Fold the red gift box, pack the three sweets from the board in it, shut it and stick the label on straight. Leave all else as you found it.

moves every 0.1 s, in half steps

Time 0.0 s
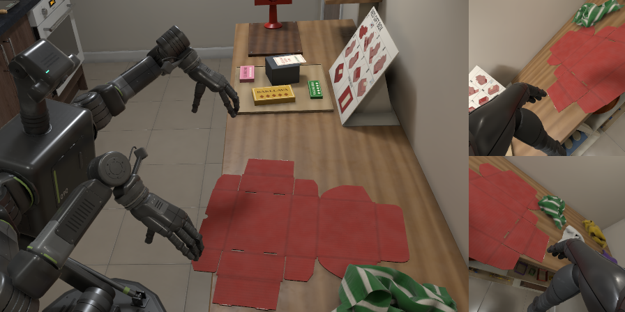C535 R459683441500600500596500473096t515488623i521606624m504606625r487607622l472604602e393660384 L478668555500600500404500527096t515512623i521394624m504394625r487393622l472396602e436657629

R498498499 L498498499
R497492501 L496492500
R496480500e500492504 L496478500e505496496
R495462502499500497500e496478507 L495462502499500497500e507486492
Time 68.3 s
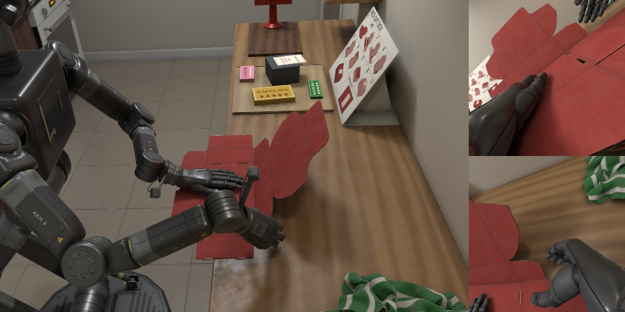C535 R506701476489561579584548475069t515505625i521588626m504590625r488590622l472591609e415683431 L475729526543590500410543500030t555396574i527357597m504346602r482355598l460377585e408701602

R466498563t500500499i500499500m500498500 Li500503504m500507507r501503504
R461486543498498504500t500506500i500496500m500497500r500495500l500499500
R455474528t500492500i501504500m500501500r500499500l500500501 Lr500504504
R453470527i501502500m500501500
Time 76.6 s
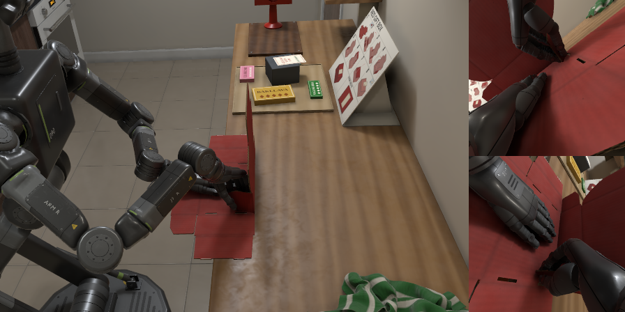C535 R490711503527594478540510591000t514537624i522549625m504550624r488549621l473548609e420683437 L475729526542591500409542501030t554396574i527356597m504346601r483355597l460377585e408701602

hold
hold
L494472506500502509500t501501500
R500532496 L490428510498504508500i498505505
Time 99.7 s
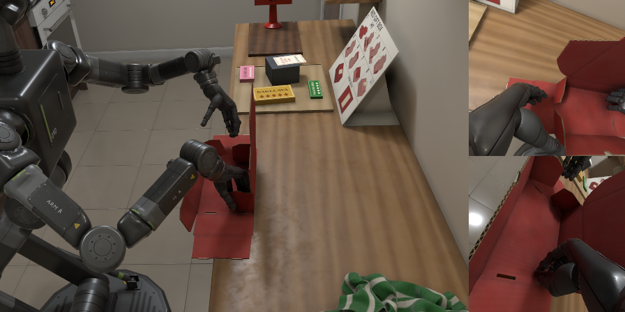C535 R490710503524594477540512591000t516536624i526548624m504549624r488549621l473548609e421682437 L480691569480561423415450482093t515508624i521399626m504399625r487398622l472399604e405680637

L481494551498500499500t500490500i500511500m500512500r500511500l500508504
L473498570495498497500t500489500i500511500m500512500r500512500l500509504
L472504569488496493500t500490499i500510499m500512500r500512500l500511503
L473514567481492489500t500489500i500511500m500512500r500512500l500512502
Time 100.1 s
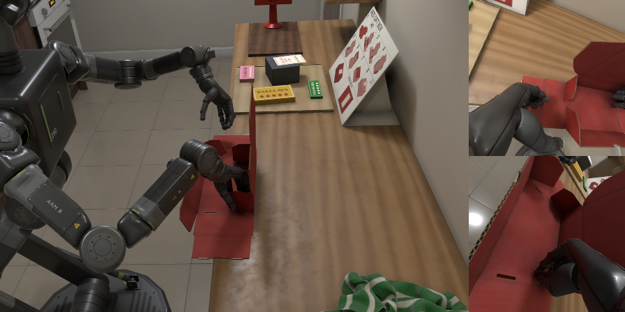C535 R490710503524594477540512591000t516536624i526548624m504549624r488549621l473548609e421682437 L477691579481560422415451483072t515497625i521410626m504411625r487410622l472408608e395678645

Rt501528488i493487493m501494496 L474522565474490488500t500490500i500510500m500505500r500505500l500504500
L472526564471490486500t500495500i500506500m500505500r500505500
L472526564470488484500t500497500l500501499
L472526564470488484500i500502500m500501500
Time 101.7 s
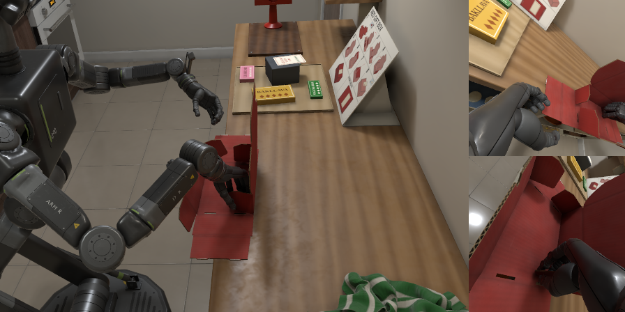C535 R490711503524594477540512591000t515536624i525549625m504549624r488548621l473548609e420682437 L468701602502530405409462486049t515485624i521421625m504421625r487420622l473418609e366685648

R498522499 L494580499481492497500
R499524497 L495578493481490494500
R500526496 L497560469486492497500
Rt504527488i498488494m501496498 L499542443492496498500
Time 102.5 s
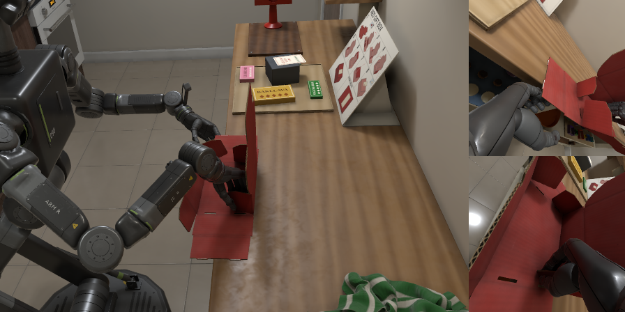C535 R490712503525594478540511591000t513537624i517549624m505549623r488547621l473548609e420683437 L467716587508519402408464486049t515485624i521421625m504421625r487420622l473418609e362699635

L505440491535514485500
L505440491535514485500
L508440486536512481500
L509444480532512479500
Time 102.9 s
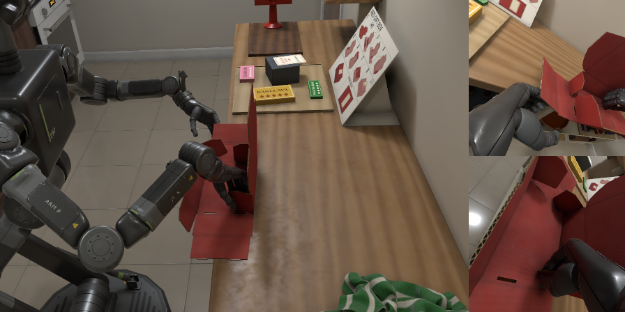C535 R490711503525594478540511591000t513537624i517549624m505548623r488547620l473548609e420683437 L467706586503541409403478487049t515485624i521421625m504421625r487420622l473418609e366691643

L508448473531512476500
R499520493 L508452468529510472500i501500500
R499506493 L509456466527510471500
R499492493 L509460466527510471500
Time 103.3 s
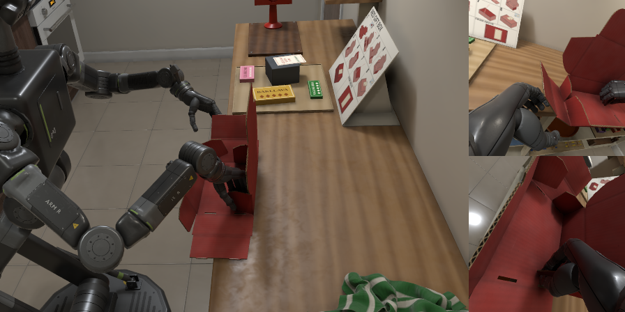C535 R490712503525594477539512591000t514537624i517550624m505549624r488547621l473548609e420683437 L469697581506558419400499492049t515485624i521422625m504421625r487420622l473418609e370688646

R500486496 L504472468522506469500
L495484468514504466500
L489492469509502466500
L489492466509502466500i501499500
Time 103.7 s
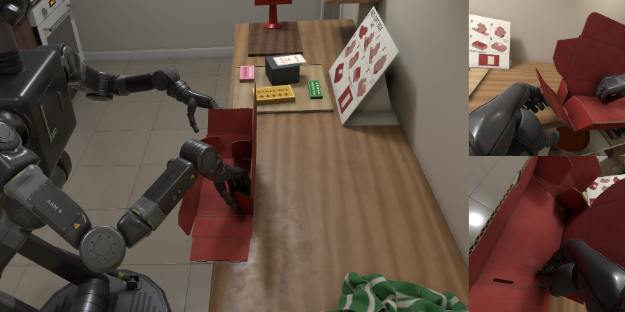C535 R490710503524594477540512591000t514537624i517550624m505549624r488546620l473548609e421682437 L469693575517565426402522496049t515485624i521422625m504421625r487420622l473418609e370690644

L489494462510500465500
L490498456510496465500i500498500
L487500452509492466500
R498502499 L488500450508492468500
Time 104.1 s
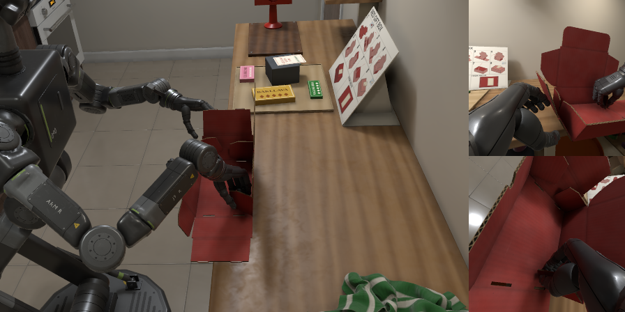C535 R490710503524594477540512591000t514537624i517550624m505549624r488546620l473548609e421682437 L468693567535564432411545496049t515485624i521421625m504421625r487420622l473418609e364698635

R499516497 L489502453507494474500
R499530497 L493504458505496482500i501499501
R499528497 L497506460505496487500
R499522497 L498508462506498489500
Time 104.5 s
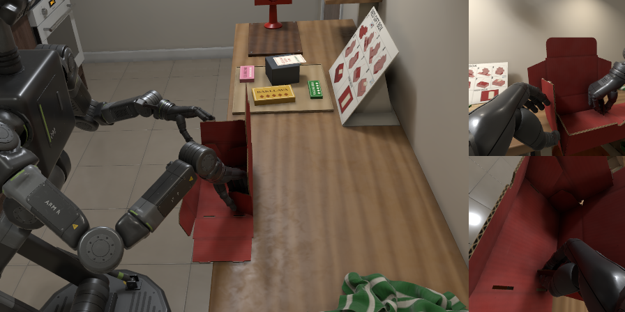C535 R490712503525594478540511591000t514537624i517550624m505548623r488546620l474548608e420683437 L466693559547561436419558495050t515485624i521419626m504421625r487420622l473418609e360707623

Rt503527489m500495498l498501500 L507508470509496491500
L514504478512494495500i500502500
Rt504527488 L519502481514492496500
L519500481514492496500
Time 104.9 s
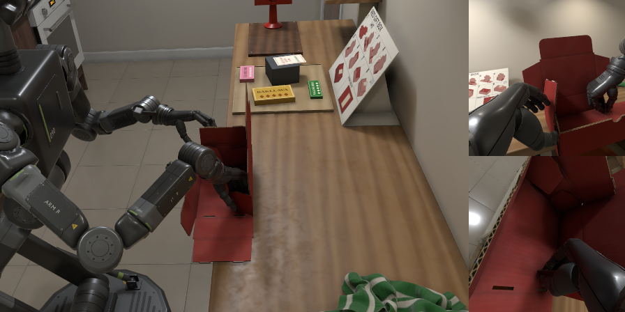C535 R490712503526594477540511591000t514537624i517550624m505548624r488546620l475548608e420683437 L468694555553562443422563496049t512485624i521421626m504421625r487420622l473418609e361711615

L520502479514494496500t504501500i500501499
L519500481514494496500t505501500
L518502484
L511502488504498500500t506497501i501498500
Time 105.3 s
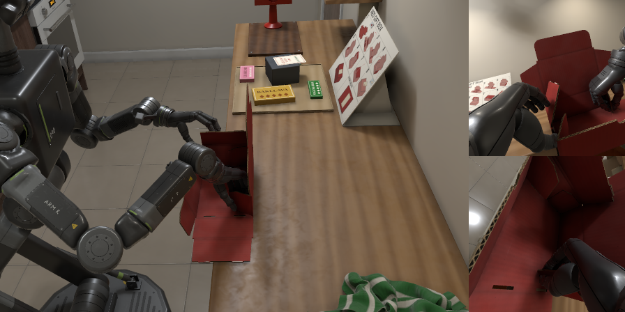C535 R490712503526594477540511591000t514537624i517550624m504548624r488546620l474548608e420683437 L471693553557565451424565498052t512489624i520423625m504421625r487420622l473418609e363714609

Lt506495501i502498501
Lt503494500i501501500m500501500r500505500l500505500
Lt502490499i501504500m500502499r500507500l500507500
Lt500490499i501505500m500502500
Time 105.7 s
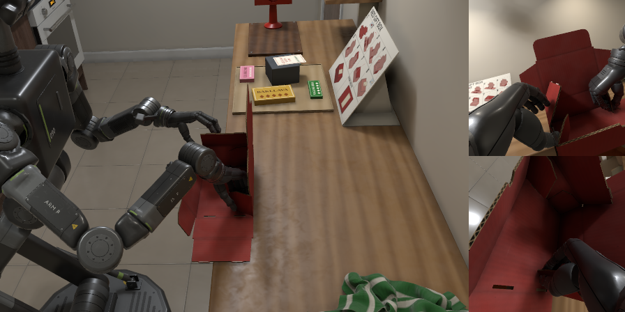C535 R490712503526594477540511591000t514537624i517550624m504548624r488546620l474548608e420683437 L471693553558566451424565499050t516487624i520422625m504422625r487422622l473421609e364714608

Lt500490499r500496500l500496500
hold
Lt499496500i501502500
Lt499499500i501501500m500499500
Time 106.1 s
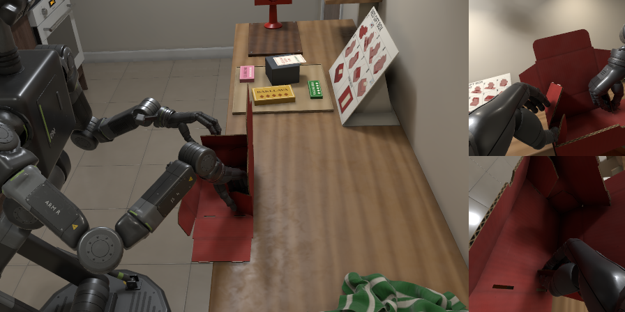C535 R490712503526594478540511591000t514537624i517550624m504548624r488546620l474548608e420683437 L471693552558566451424565498042t517480624i520423625m504423625r487421622l473419609e364714607

R499524497 L501504503500502504500t499502500i501500500
R499528497 L492506511500506512500m500498500
R499530497 L483508518500506521500t498503500i501500500
L480512521499506527500
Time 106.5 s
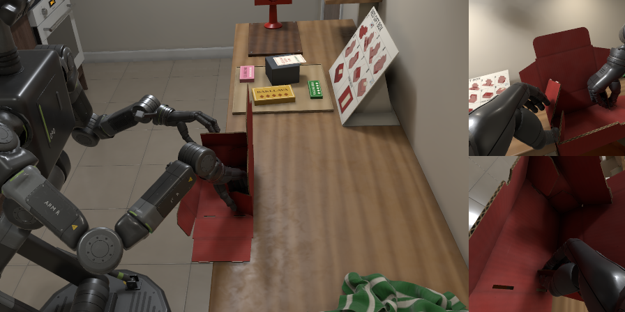C535 R490712503526594478540510591000t514537624i517549624m504548624r488546620l474548608e420683437 L469694554552569450420560500045t516481624i521420625m504422625r487420622l473419609e364713612

L478516515501500528500i500502500
L479518509503490529500t500502500
R497530496 L481516501505480525500t500503500i500501500
L488512493504470518500
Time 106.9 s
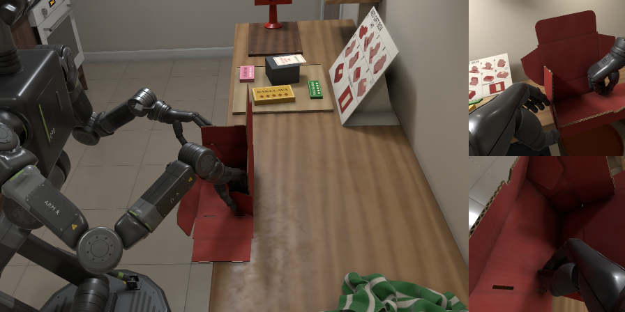C535 R490712503526594478540510591000t514537624i517549624m505548624r488546620l474548608e420683437 L464697557542578453411545495048t515484624i521420625m504421625r487420622l473419609e364713610

L493510492505468512500
Li500502500
hold
hold
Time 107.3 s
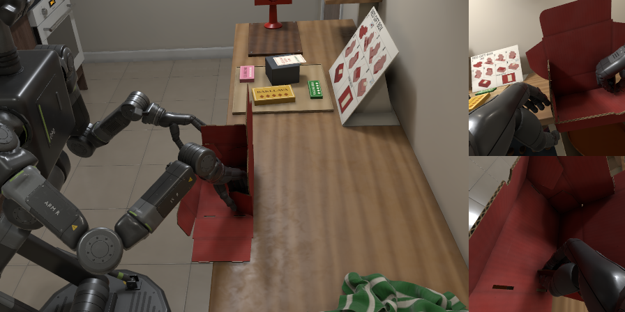C535 R490712503526594478540510591000t514537624i517549624m505548624r488546620l474548608e420683437 L462699556544581461410541483049t515485624i521421625m504421625r487420622l473419609e362716600

R504500502500500500500
hold
R504502502
hold
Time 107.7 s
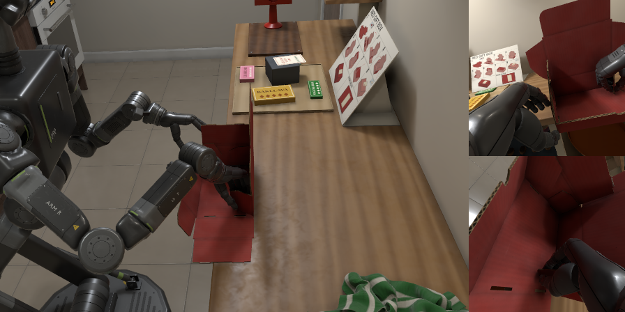C535 R491711503527594478540510591000t514537624i517550624m504548624r488546620l473549608e420683437 L463699556544581461410541483049t515485624i521422625m504421625r487420622l473419609e362716600

Li500499500
R498508499 L498500499500498500500
R496522498499500506500 L497502496501486503500e496504477
R494536494497500510500 L495504493503472504500i501499500e497508460
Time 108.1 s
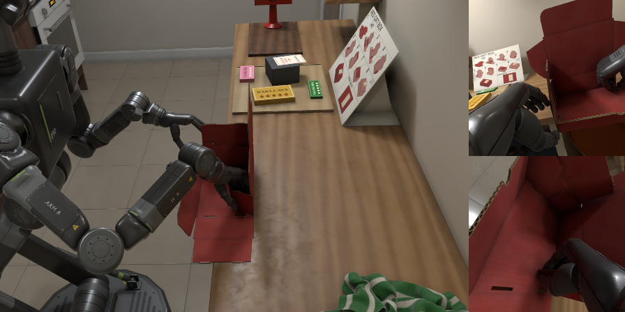C535 R491711503527594478540510591000t514537624i517550624m504548624r488546620l473549608e420683437 L463699556544581462410541482049t515485624i521421625m504421625r487420622l473419609e362716598

R494538494 L495504488503462504500e501508448
L498504487503464504500e505508448
L500500491501476503500e507504465
Li500502500
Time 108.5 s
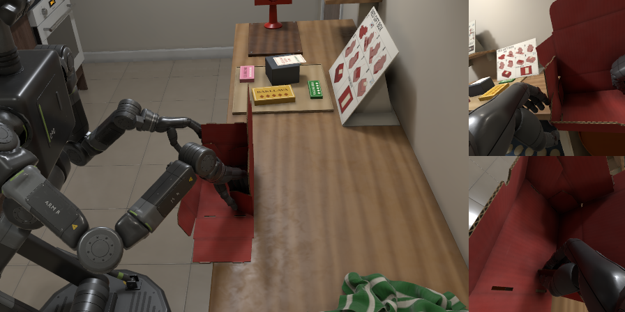C535 R491712503527594478540510591000t514537624i517550624m504548624r488546620l474548608e420683437 L461699555550582474417539461050t515485624i521419625m504421625r487420622l473419609e362718589

L504500500
Li500503500
hold
Li500503500
hold
L507502499
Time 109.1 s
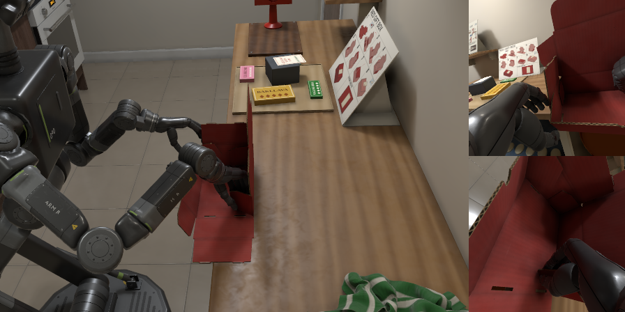C535 R491712503527594478540510591000t514537624i517550624m504548624r488546620l474548608e420683437 L461699555551583475417539460049t515485624i521421625m504421625r487420622l473419609e363718589

hold
L507502499
hold
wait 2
L513500498503500499500e508500507
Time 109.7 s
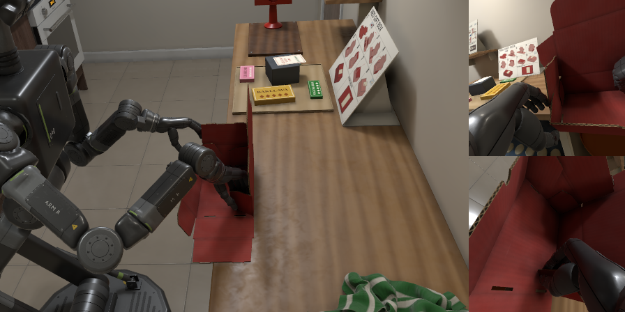C535 R491712503527594478540510591000t514537624i517550624m504548624r488546620l474548608e420683437 L462699555551582475417539460049t515485624i521422625m504421625r487420622l473419609e363718589

L520498497503498495500e517498511
L525496495504498493500e523498517
L523496495504498493500i500499499e523498517
L523494495505500491500i500499500e523496521
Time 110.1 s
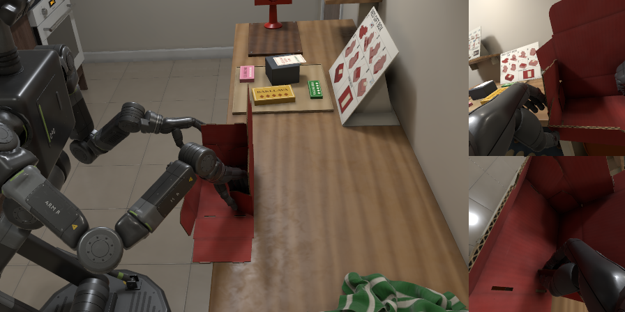C535 R491712503527594478540510591000t514537624i517550624m504548624r488546620l474548608e420683437 L466698554555581478419544460049t515486624i521423625m504421625r487420622l473419609e367717592

L522494494505504491500i500498500e520494527
L523490495506506489500e515496522
L521490495504506489500t501499501e509496516
L515492494502514488500
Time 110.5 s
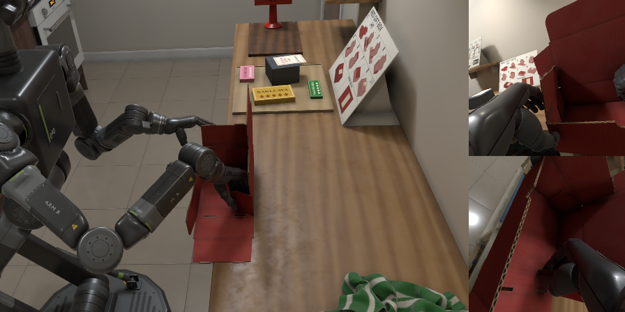C535 R491712503527594478540510591000t514537624i517550624m504548624r488546620l474548608e420683437 L470697553560577478422551465051t514487624i521421625m504421625r487420622l473419609e370716596

L507494492500522488500
L504496493498528487500t502497500i501500500
L502496492498530487500t502496500
L503494490499532486500t503495500
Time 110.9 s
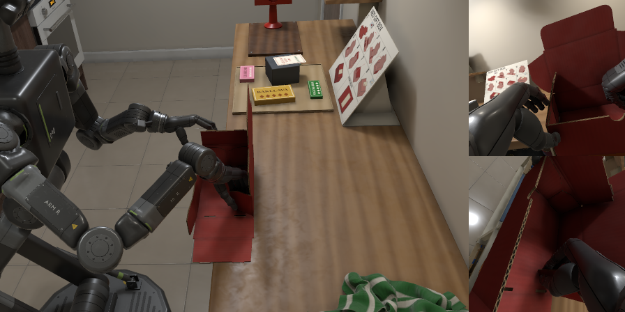C535 R491712503527594478540510591000t514537624i517550624m504548624r488546620l474548608e420683437 L470695552562571467421558479053t514488625i520419625m504421625r487420622l473419609e369714607

L503494490499532486500i502502500
L504496489498530487500t502494499i503503500
L504496489500528488500i503504500
L503498490499520493500t502493499i503505500
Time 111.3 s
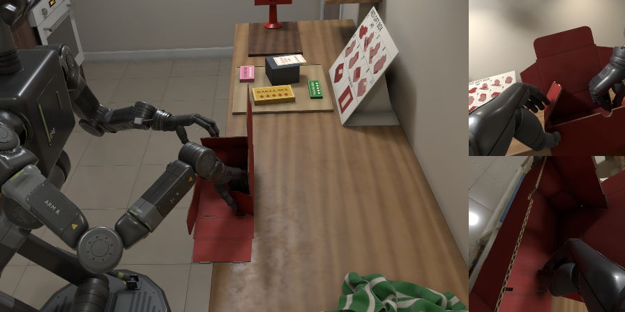C535 R491712503527594478540510591000t514537624i517550624m504548624r488546620l474548608e420683437 L470694551560566456424564492053t515488624i521418625m504421625r487420622l473419609e369709620

hold
Lt501493500i501506500
hold
Li500506500
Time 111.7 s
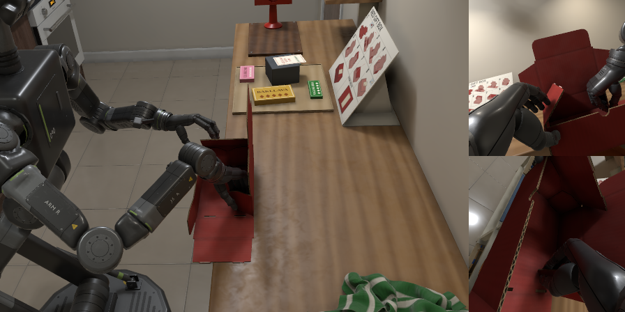C535 R491712503527594478540510591000t514537624i517550624m504548624r488546620l474548608e420683437 L470694550560565453425565495050t516485624i522420625m504421625r487420622l473419609e370707622

Lt501494500
hold
Li499506500
Lt500496500
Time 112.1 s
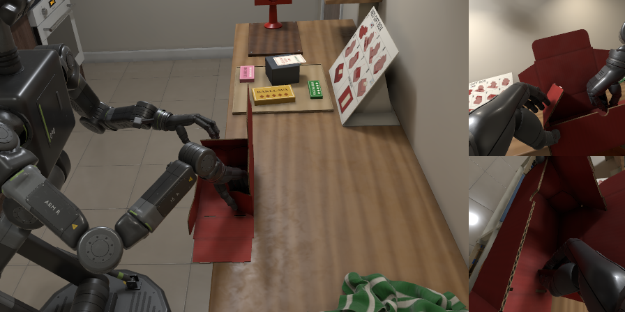C535 R491712503527594478540510591000t514537624i517550624m504548624r488546620l474548608e420683437 L470694550560565453425566495048t516484625i522420626m504421625r487420622l473419609e370707622

L505502496502502501500i499506500
L504502493509510500500
L502502492516520500500t500498499i500506499
L503500490521526500500
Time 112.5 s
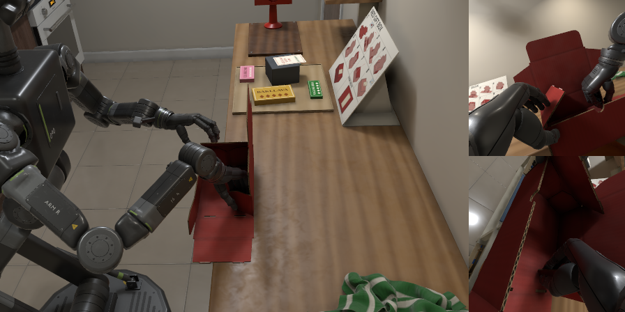C535 R491712503527594478540510591000t514537624i517550624m504548624r488546620l474548608e420683437 L470694550556568453425566506046t516483624i520422626m504421625r487420622l473419609e373704627

L505500491522528498500
L504500493523530496500t499500500
L502500492522530498500t500501500i501502500
L503502490524528502500
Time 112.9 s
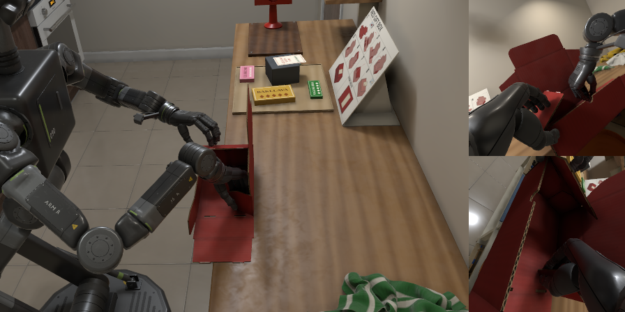C535 R491712503527594478540510591000t514537624i517550624m504548624r488546620l474548608e420683437 L469694548549573453430565528045t515483624i521424625m504421625r487420622l473419609e383692639

L505504491526526507500t500502500i501501500
L505506491526526507500
L505506491526526507500i501500500
L503506490527520508500t500501500
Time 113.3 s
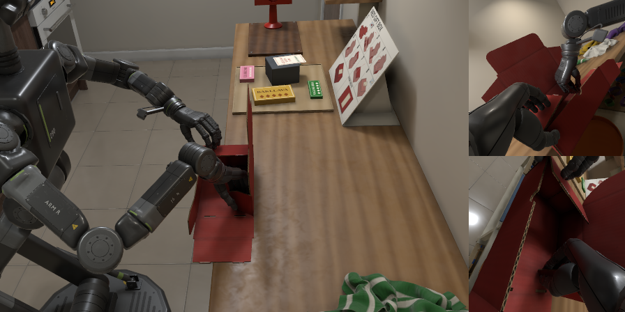C535 R491712503527594478540510591000t514537624i517550624m504548624r488546620l474548608e420683437 L469695547537584460435554554047t515484624i521423625m504421625r487420622l473419609e394678645

L507506492530514512500i500499500
L506510489532510513500
L507512488533508515500e559468480
L507512488533504518500i500499500
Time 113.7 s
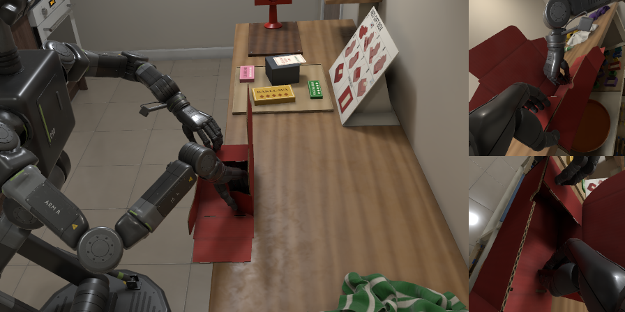C535 R491712503527594478540510591000t514537624i517550624m504548624r488546620l474548608e420683437 L469696546528593477435536567048t515485624i521422625m503421624r487420622l473419609e405671644

L507514490532500520500m501500501
L509518491530496521500i500499500m501499501
L511516492529492522500
L510516494531492523500m500499501
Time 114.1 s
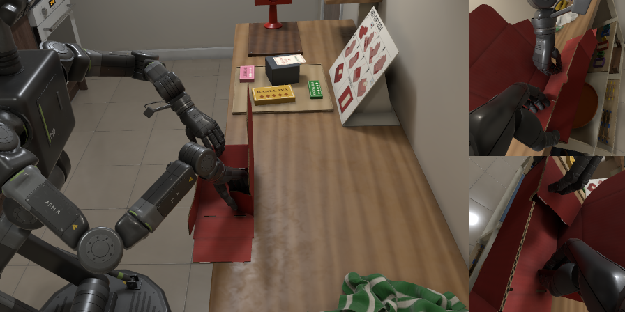C535 R491712503527594478540510591000t514537624i517550624m504548624r488546620l474548608e420683437 L470699546514599498430511570049t515485624i521422625m504420625r487420621l473419609e416667636

L509516496529494522500r500501500
L504512502518508517500m500501500
L499508511508524511500
L496506516503534504500
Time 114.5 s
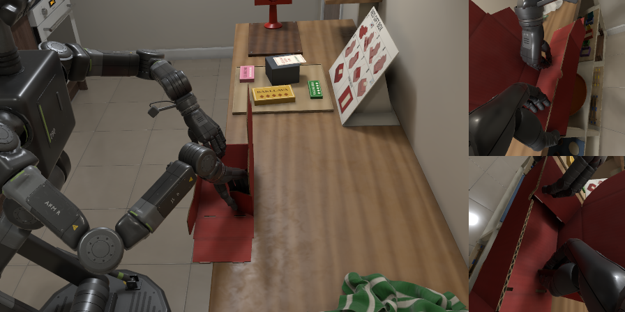C535 R491712503527594478540510591000t514537624i517550624m504548624r488546620l474548608e420683437 L469701546506599509434497575049t515485624i521422625m504421625r487419621l473419609e421664632

L497504514502538501500r500503500
L499504511501538498500
L501504507500538496500r500504500
L503506506502538492500
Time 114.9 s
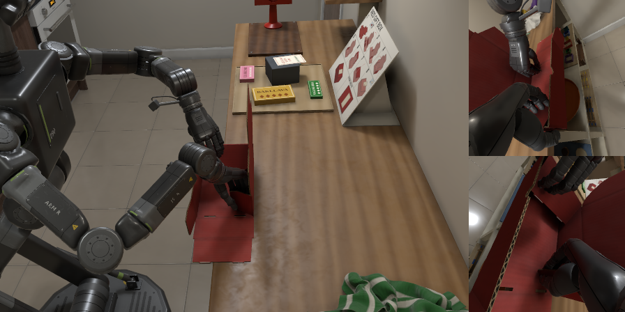C535 R491712503527594478540510591000t514537624i517550624m504548624r488546620l474548608e420683437 L469701549510599508457497590049t516485624i521422625m504420625r487421621l473419609e420663635

L507504504500536491500
L515504501500536488500t499500501r501500500
L526504503499536486500r500499500
L533504502499534486500m499501500
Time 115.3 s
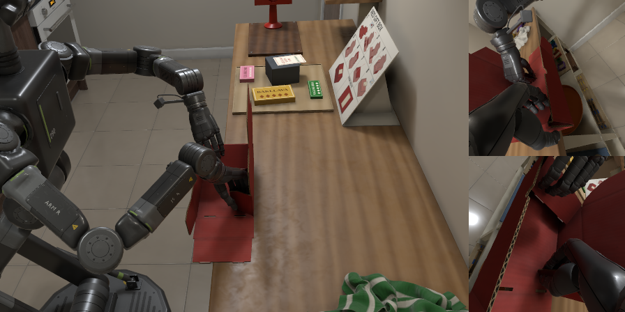C535 R491712503527594478540510591000t514537624i517550624m504548624r488546620l474548608e420683437 L471702549520598504481499598050t515486625i521421625m504421625r488422622l473419609e419662636

L537504499497534485500
L539504499498530483500t500500499r500499500
L542504498498524483500i499500500
L545502497497514485500
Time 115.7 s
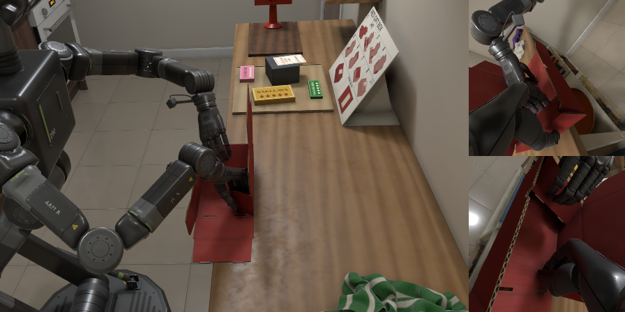C535 R491712503527594478540510591000t514537624i517550624m504548624r488546620l474548608e420683437 L480702549532595497504502600050t515485624i521420625m503421625r488421622l473419609e420663634

L547502498498506487500m501500500e511498488
L547502498497500489500i500501500
L549502497497498489500i500502500
L548502496497498489500
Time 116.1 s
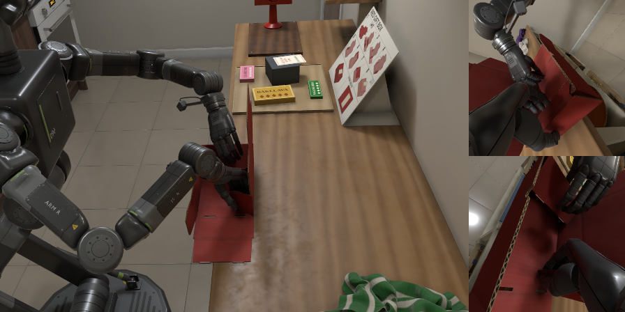C535 R491712503527594478540510591000t514537624i517550624m504548624r488546620l474548608e420683437 L489702548540592494504504600050t515486624i521420625m504421625r488421621l473419609e422664631

L547502498497500489500i500503501
L530502498498500492500
L516502500
hold
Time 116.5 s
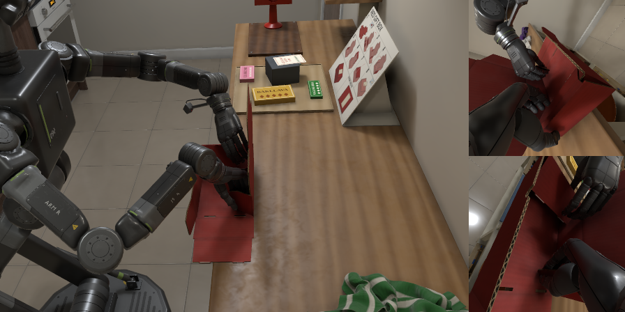C535 R491712503527594478540510591000t514537624i517550624m504548624r488546620l474548608e420683437 L494702548544590493505506600050t515486624i521421626m504421625r488421621l473419609e423665629

hold
L502504496501500498500t500498500i500503499m500502500r500502500l500502500
Rt506535481i502482491m500493496r500499499l499500501 L499508493500498496500t500495500i500502499m500505500r500505500l500505500
Rt506537479i502480490m500492495 L498510492500498496500
Rt506538478 L499512493500498496500t500500501m500505500r500505500l500505500
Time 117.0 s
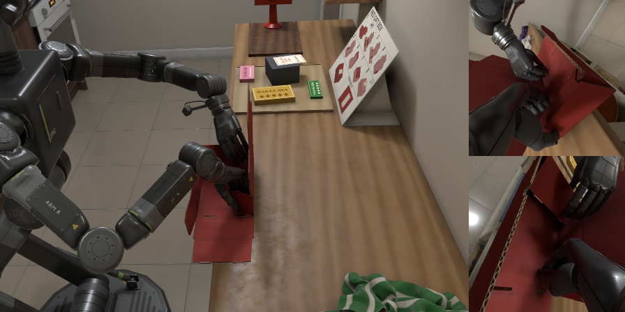C535 R491711503527594478540510591000t516538624i519550624m503547623r488545619l475548609e420683437 L494703547546589493504506600046t514484624i521422625m504425625r488424622l473423609e423665629

Rt505538479l498499500 L499510497500500496500i501500500m500505500r500505500l499505500
L500512500500500496500t501501500m500505500r500505500l499505500
L500512504501500494500t501491499i500503500m500501500r500503500l500502500
L500512504501500494500i499504500l500501500
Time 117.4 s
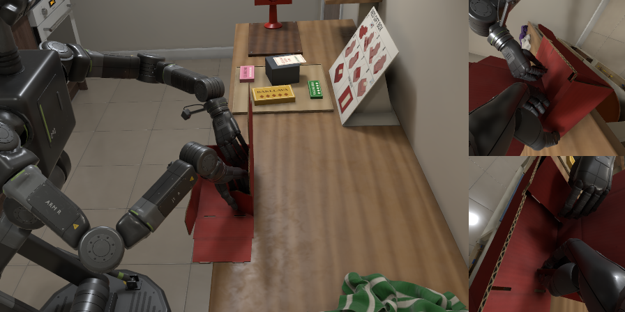C535 R491711503527594478540510591000t516538624i520550624m503547623r488545619l475547609e420683437 L494705547549587493504505600044t515485624i522422625m504430625r488430622l472428609e422667630

L499510506500500496500
L500510504498500495500t501492499i500505499m500504499r500502500l500502500
L500512504499500493500t502492499i500506499m500505499l500503500
L500512504499500493500t502491499i500507499m500506499r500503500
